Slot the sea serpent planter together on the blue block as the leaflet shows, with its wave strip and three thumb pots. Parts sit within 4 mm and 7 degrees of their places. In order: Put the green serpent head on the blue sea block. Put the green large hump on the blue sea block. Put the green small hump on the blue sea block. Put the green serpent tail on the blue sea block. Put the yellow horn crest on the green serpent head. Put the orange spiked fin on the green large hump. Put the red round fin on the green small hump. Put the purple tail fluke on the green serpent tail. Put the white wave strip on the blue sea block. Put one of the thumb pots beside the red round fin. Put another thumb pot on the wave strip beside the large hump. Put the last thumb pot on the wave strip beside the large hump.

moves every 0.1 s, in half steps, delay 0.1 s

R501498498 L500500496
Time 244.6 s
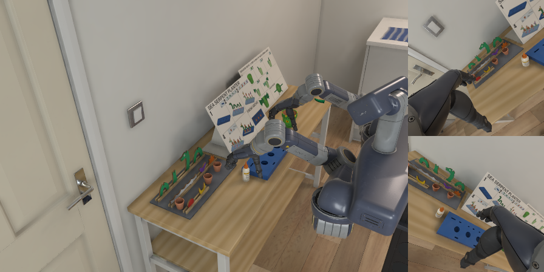C533 R570714594500600500421500562096t515488623i521606624m504606625r487607622l472604602e654702601 L524716523500600500579500438096t515512623i521394624m504394625r487393622l472396602e605707514

L493504483
R500498496 L481512462
L470520439
L460524423
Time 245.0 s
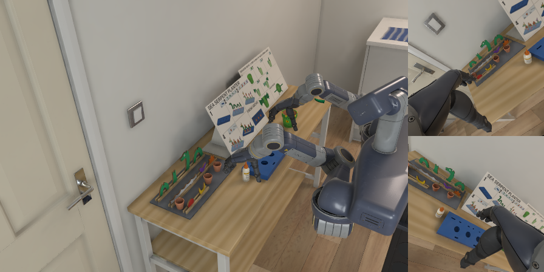C533 R570714593500600500421500562096t515488623i521606624m504606625r487607622l472604602e654702601 L520719515500600500579500438096t515512623i521394624m504394625r487393622l472396602e600707515

L456526416e438482517
L457528415e430478515
L457528415e421480513
L455528414e413472509
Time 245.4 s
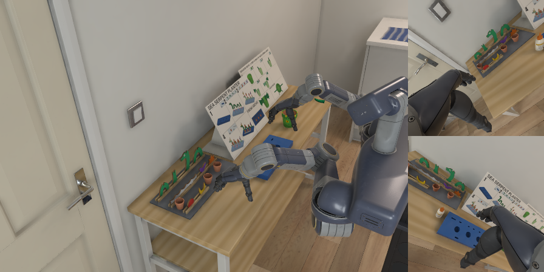C533 R570714593500600500421500562096t515488623i521606624m504606625r487607622l472604602e654702601 L510725497500600500579500438096t515512623i521394624m504394625r487393622l472396602e585702519

L455528414e413450500
L455528414e406450492
L458526417e401472488
L461526421e400488481
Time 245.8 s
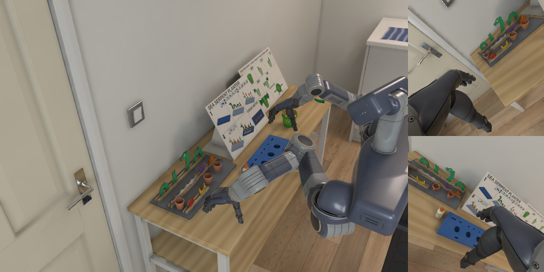C533 R570714593500600500421500562096t515488623i521606624m504606625r487607622l472604602e654702601 L500731479500600500579500438096t515512623i521394624m504394625r487393622l472396602e564693517

L468522433e416492477
L477514451
L487508472
hold
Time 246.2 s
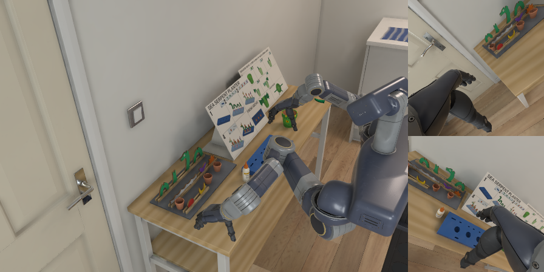C533 R569714593500600500421500562096t515488623i521606624m504606625r487607622l472604602e654702601 L495735468500600500579500438096t515512623i521394624m504394625r487393622l472396602e550692513

hold
hold
hold
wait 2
L500498496
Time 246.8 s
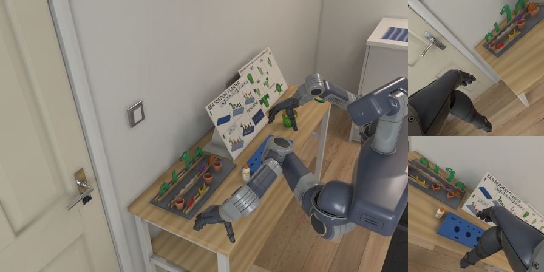C533 R570714593500600500421500562096t515488623i521606624m504606625r487607622l472604602e654702601 L495735468500600500579500438096t515512623i521394624m504394625r487393622l472396602e550692513

hold
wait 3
Ri501500500r500489501l500498501
Ri502500500m501500500r500458494l502476507
Rm502500500r502436467l506446496
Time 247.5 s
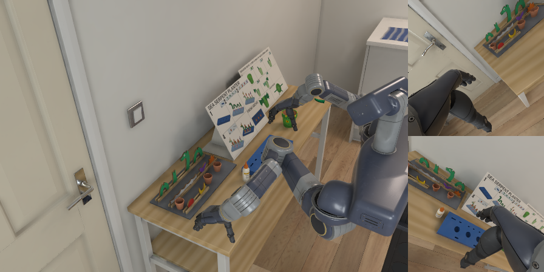C533 R570714593500600500421500562096t515488623i522605624m504606625r487600622l472603603e654702601 L495735467500600500579500438096t515512623i521394624m504394625r487393622l472396602e549692513

Rm502500500r503448447l507438468
Ri501500500r502476456l504462454
Rl502488462
Rl500500484
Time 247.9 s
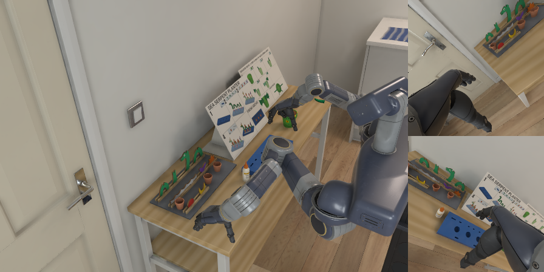C533 R570714593500600500421500562096t515488623i523605624m506606625r490540572l478538570e654702601 L495735467500600500579500438096t515512623i521394624m504394625r487393622l472396602e549692513

Rr500501495l501500495
Rr500500498 B502503499
Rr500500498 B506512495
Rr500500498l500500499 B512524490
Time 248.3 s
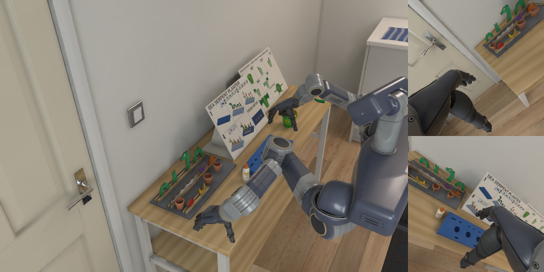C533 R569714593500600500422500562096t515488623i524605624m506606625r490540568l479539560e653702599 L494735468500600500579500438096t515512623i521394624m504394625r487393622l472396602e547692512

Rr500500498 L495504493 B517535486
B522544482
B525550479
B527554478
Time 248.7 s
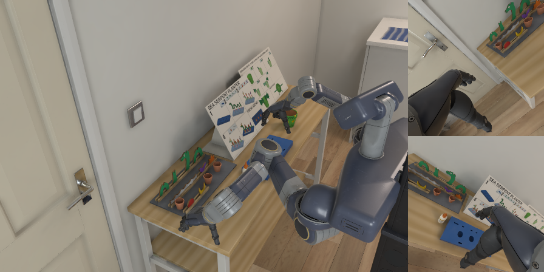C533 R558714588500600500425500566096t515488623i524605624m506606625r490540566l479539559e641702589 L477735466500600500575500434096t515512623i521394624m504394625r487393622l472396602e530692508

B528554478
B527552479
B524548480
B520541483
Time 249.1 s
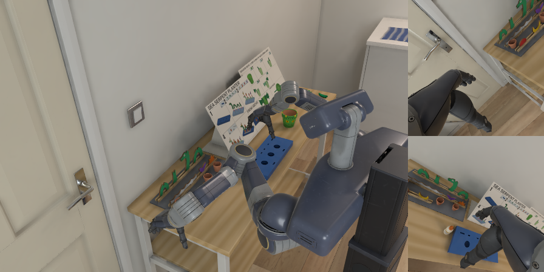C533 R541714581500600500429500571096t515488623i524605624m506606625r490540566l479539559e625702577 L452735465500600500571500429096t515512623i521394624m504394625r487393622l472396602e510692503

B515531487
B510520492
B504509496
hold
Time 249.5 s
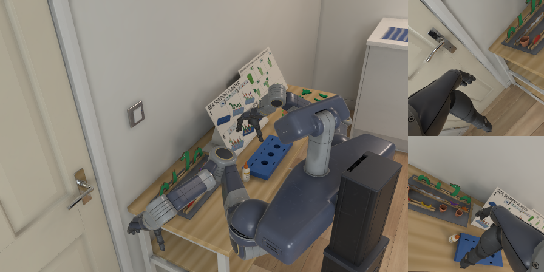C533 R532714578500600500432500573096t515488623i524605624m506606625r490540566l479539559e618702572 L440735465500600500568500427096t515512623i521394624m504394625r487393622l472396602e501692502

hold
hold
hold
hold
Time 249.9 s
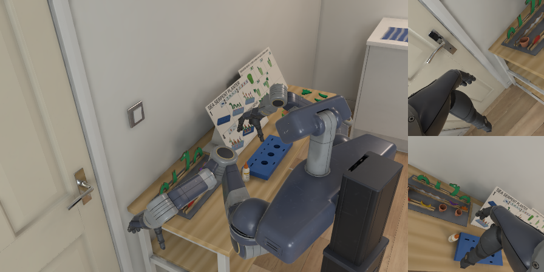C533 R534714578500600500432500573096t515488623i524605624m506606625r490540566l479539559e619702573 L441735465500600500568500427096t515512623i521394624m504394625r487393622l472396602e501692502

hold
hold
hold
R480508510500498500500t500507501i500490501m500493500
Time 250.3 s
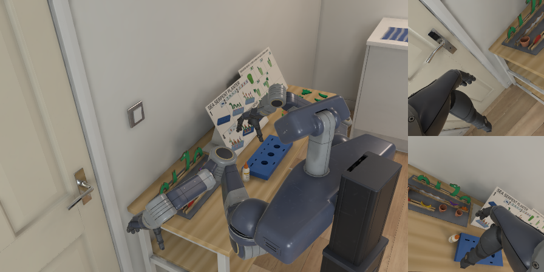C533 R533714578500600500432500573096t515488623i524605624m506606625r490540566l479539559e618702573 L441735465500600500568500427096t515512623i521394624m504394625r487393622l472396602e501692502

R454520522500494500500t500512501i500485501m500488500
R431530529500492500500t500512501i500486500m500488500
R416536535502492501500t500513500i500489500m500488500e440510513
R410538534502490501500t500512500i500488500m500488500e437508511
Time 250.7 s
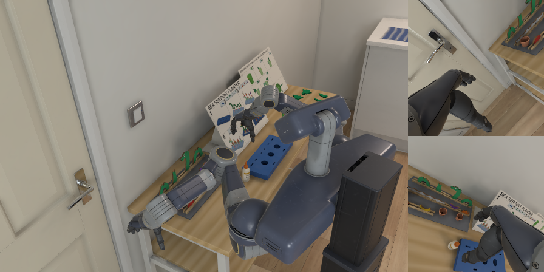C533 R522719584500600499428501570077t515500624i524590625m506594625r490540566l479539559e608704575 L440735465500600500568500427096t515512623i521394624m504394625r487393622l472396602e501692502

R409536531502490501500t500513500i500487500m500488500e429510508
R407536531502490501500t500513500i500488500m500488500e427512504
R407538531502490501500t500511500i500488500m500488500e428510501
R407540531502490501500t500510500i500489500m500488500e424512496
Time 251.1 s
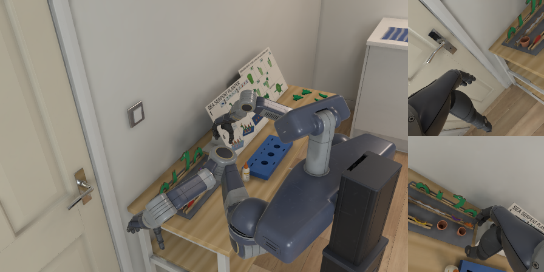C533 R501728591501600500423501564047t515515624i524575625m506579625r490540566l479539559e592706576 L440735465500600500568500427096t515512623i521394624m504394625r487393622l472396602e501692502

R406538532501492503500t500509500i500495500m500488500e419510492
R407538531501492503500t500509500i500496500m500495500e419504488
R410538530502490501500t500503500m500496500
R412534531502490501500t500503500
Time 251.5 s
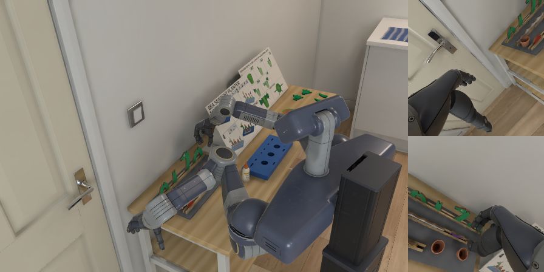C533 R481737599501600499419501558026t515526624i524567626m506568625r490540566l479539559e574707573 L440735465500600500568500427096t515512623i521394624m504394625r487393622l472396602e501692502

R418532527501492503500t500505499i500496499m500495499r500500499
R437524520503494504500t500502500i500499500m500499500r500501500
R458516513504496502500
R481506506i500502500
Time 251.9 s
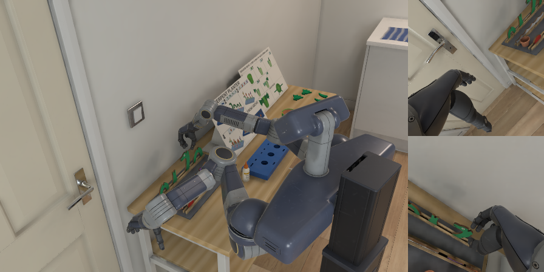C533 R464744604501600500415501553020t515529624i524564625m506564625r490540566l479539559e559707567 L440735465500600500568500427096t515512623i521394624m504394625r487393622l472396602e501692502

Ri500501500
R503498499499500502500
hold
hold
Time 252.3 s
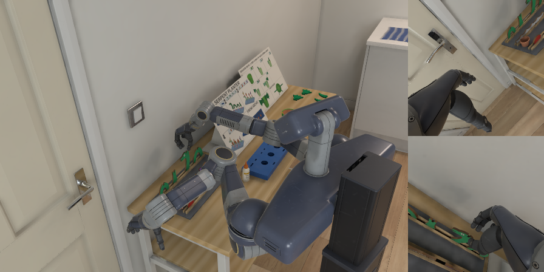C533 R463744605500600500415500553022t515528624i524565625m506565625r490541566l479539559e558707566 L440735465500600500568500427096t515512623i521394624m504394625r487393622l472396602e501692502

hold
hold
R502496496
hold
R504496497
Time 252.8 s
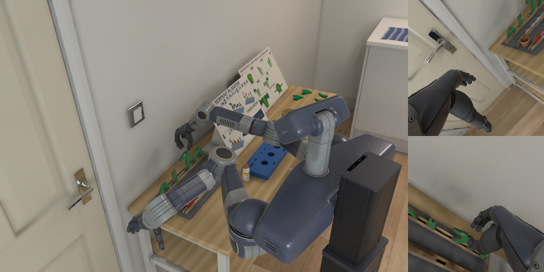C533 R463744605500600500415500553022t515528624i524565625m506565625r490541566l479539559e558707566 L440735465500600500568500427096t515512623i521394624m504394625r487393622l472396602e501692502

hold
hold
R501498498
R501506498
R500518500
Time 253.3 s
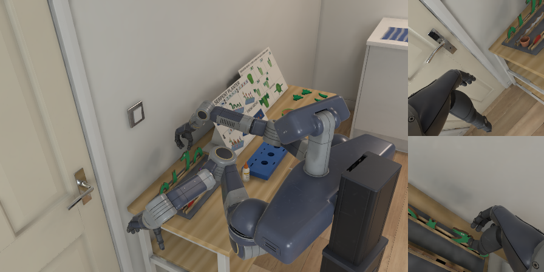C533 R463744605500600500415500553022t515528624i524565625m506565625r490541566l479539559e558707566 L440735465500600500568500427096t515512623i521394624m504394625r487393622l472396602e501692502

R500532500
R501538498
R503534499
R503526499
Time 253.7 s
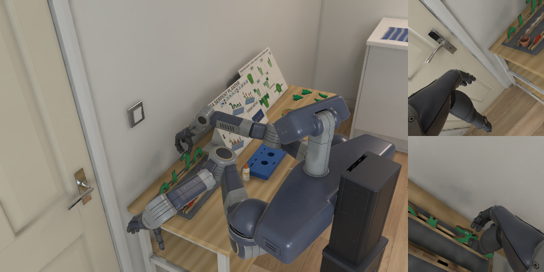C533 R463752605500600500415500553022t515528624i524565625m506565625r490541566l479539559e558711566 L440735465500600500568500427096t515512623i521394624m504394625r487393622l472396602e501692502

R503516499
hold
hold
Rt500505500i500496500m500496500
Ri500495500m500495500
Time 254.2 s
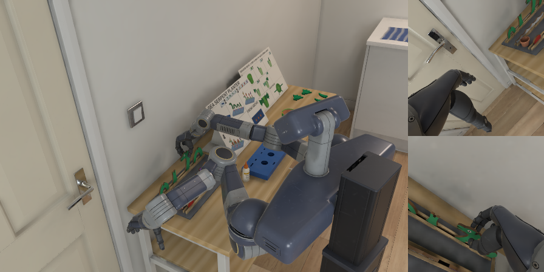C533 R463754605500600500415500553022t515529624i524565625m506565625r490541566l479539559e559712566 L440735465500600500568500427096t515512623i521394624m504394625r487393622l472396602e501692502

Rt500505500i500495500m500495500
Rt500505500i500495500m500495500
Rt500505500i500495500m500495500
Rt500505500i500495500m500495500
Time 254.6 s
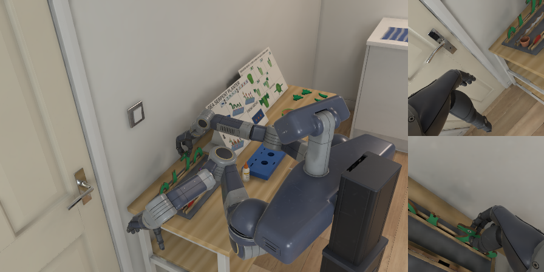C533 R463754605500600500415500553009t515535625i524559626m506559626r490541566l479539559e559712566 L440735465500600500568500427096t515512623i521394624m504394625r487393622l472396602e501692502

Rt500505500i500494500m500494500
Rt500500499i500494500m500494500
Rt500505498i499498499m500498498
Rt501512496i499497498m500497497r500500498l500501498
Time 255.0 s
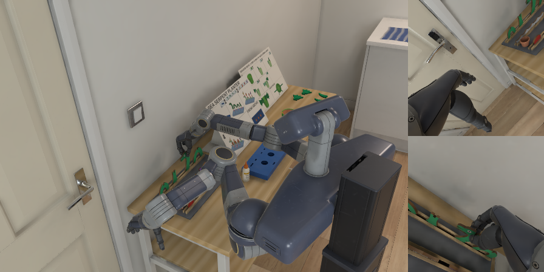C533 R463754605500600500415500553003t515535625i524554626m506554626r490541566l479539559e559712566 L440735465500600500568500427096t515512623i521394624m504394625r487393622l472396602e501692502

Rt502519493i498496497m500496496r500500497l501500497
Rt502517494i499494497m500494497l501501497
Ri498492497m499493497r500500497l501501497
Rt501514495r500500497
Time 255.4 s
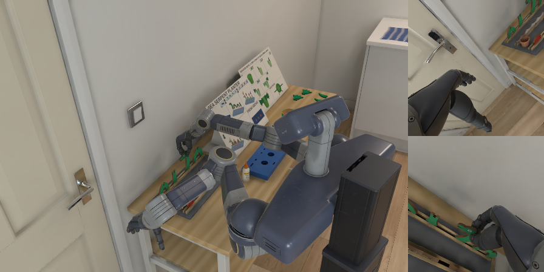C533 R463754605500600500415500553001t515539624i524555625m507555625r490541563l479539557e559712566 L440735465500600500568500427096t515512623i521394624m504394625r487393622l472396602e501692502

Rl500500498
Rr500500497l500500498
hold
R504496497r500501497l500501498
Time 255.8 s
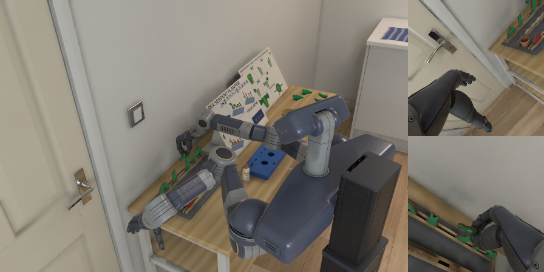C533 R463754605500600500415500553001t515539624i523555625m506555625r490540560l479540554e559712566 L440735465500600500568500427096t515512623i521394624m504394625r487393622l472396602e501692502

R504480497
R501462498e496474500
R501460498r500501498l500501498
R503468499
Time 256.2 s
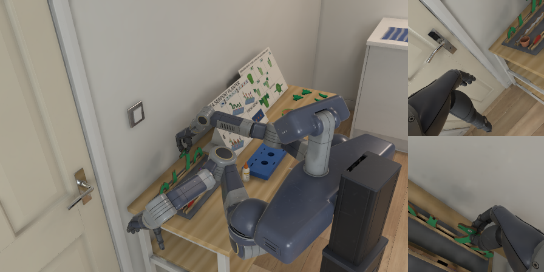C533 R463748605500600500415500553001t515539624i523555625m506555625r490541557l478541552e559708566 L440735465500600500568500427096t515512623i521394624m504394625r487393622l472396602e501692502

R502482496
hold
hold
hold
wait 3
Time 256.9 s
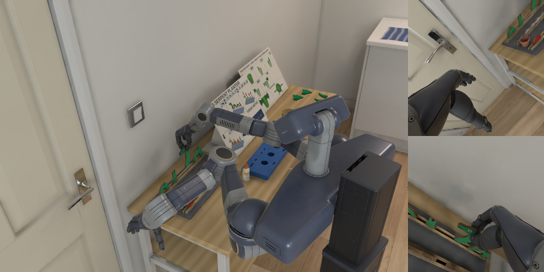C533 R463746605500600500415500553001t515539624i523555625m506555625r490542556l478542551e558708566 L440735465500600500568500427096t515512623i521394624m504394625r487393622l472396602e501692502

R503500499
hold
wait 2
R510478498
R521458497
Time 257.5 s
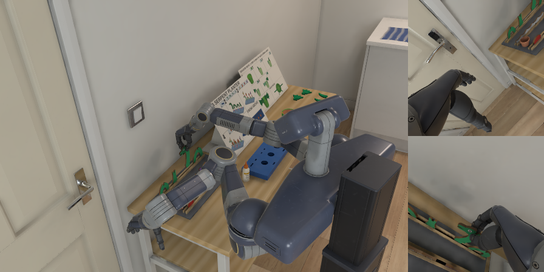C533 R463746605500600500415500553001t515539624i523555625m506555625r490542556l478542551e559707567 L440735465500600500568500427096t515512623i521394624m504394625r487393622l472396602e501692502

R553452497502500501500
R583456498501500503500
R600472500e598508532
R606486498
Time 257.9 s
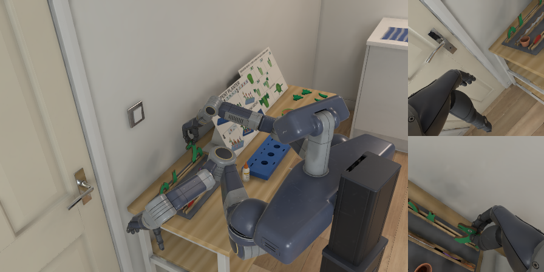C533 R476737605499600501415499553001t515539624i523555625m506555625r490542556l478542551e576707573 L440735465500600500568500427096t515512623i521394624m504394625r487393622l472396602e501692502

R608496497500500500500
R607498499
R607498499499498502500e598522499
R607498499
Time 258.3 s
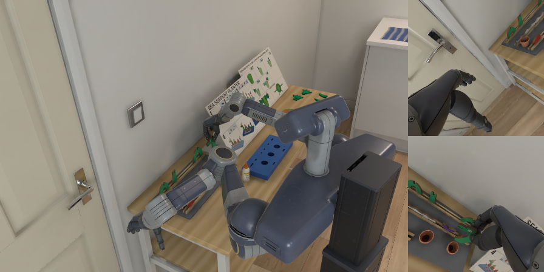C533 R500736605498600501415498553001t515539624i523555625m506555625r490542556l478542551e598712575 L440735465500600500568500427096t515512623i521394624m504394625r487393622l472396602e501692502

R608500497500500500500
R606502496500500500500
R606508498499498502500e588526469
R601518498
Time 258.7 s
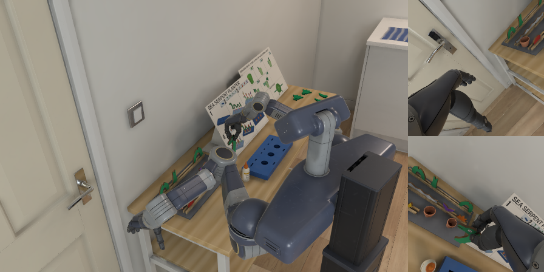C533 R523736605497600502415496553001t515539624i523555625m506555625r490542556l478542551e619718570 L441735465500600500568500427096t515512623i521394624m504394625r487393622l472396602e501692502

R583530498500500500500
R559536498
R530536497
R510528498
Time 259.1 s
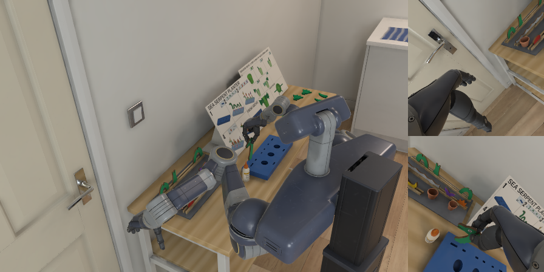C533 R539743606496600502415495553001t515539624i523555625m506555625r490542556l478542551e629726563 L441735465500600500568500427096t515512623i521394624m504394625r487393622l472396602e501692502

R501514498
R499504497
hold
hold
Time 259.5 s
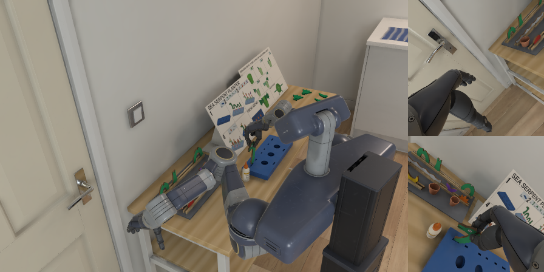C533 R540747606496600502415496553001t515539624i523555625m506555625r490542556l478542551e630727563 L441735465500600500568500427096t515512623i521394624m504394625r487393622l472396602e501692502

hold
hold
R499496497
R497496496
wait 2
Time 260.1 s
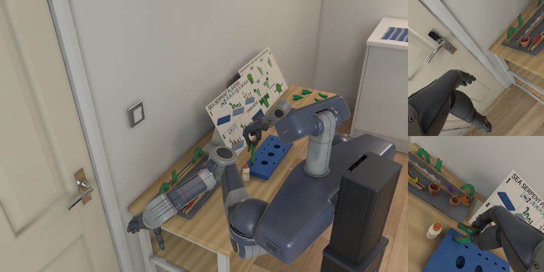C533 R539746606496600502415496553001t515539624i523555625m506555625r490542556l478542551e629727563 L441735465500600500568500427096t515512623i521394624m504394625r487393622l472396602e501692502

hold
R501504498
R499512497
R499514497
R499510497501500503500
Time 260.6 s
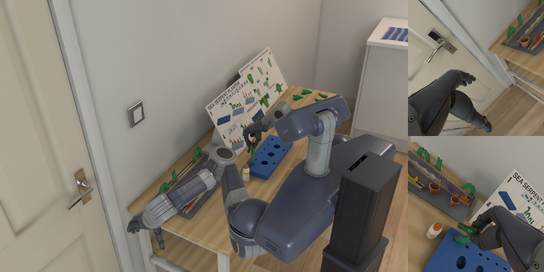C533 R539749606496600502415496553001t515539624i523555625m506555625r490542556l478542551e629728562 L441735465500600500568500427096t515512623i521394624m504394625r487393622l472396602e501692502

R501506498
R502506496500500500500
R502506496
R499504497
